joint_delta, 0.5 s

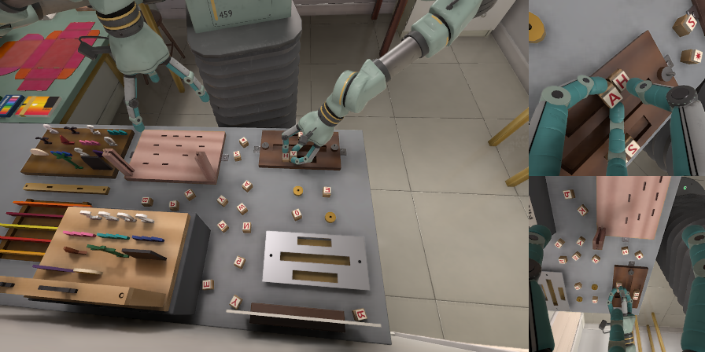R joints 108 47 -83 123 -111 124 76, 380 -200 280, 0 0 -100, -77 64 0, 142, tips 0 -82 147, 71 41 147, -71 41 147. L joints 96 39 -125 117 -95 33 -49, 415 71 42, -1 -55 -84, -32 -79 52, 26, tips 0 21 146, 18 -10 147, -18 -10 147. Torso joints 347. Base. Camera 812 -42 640, -49 3 -87, 18 98 -7

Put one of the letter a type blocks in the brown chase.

R500500500501500500501500 L479467532424643591372485t500500500i494500498m504500498 B500500500
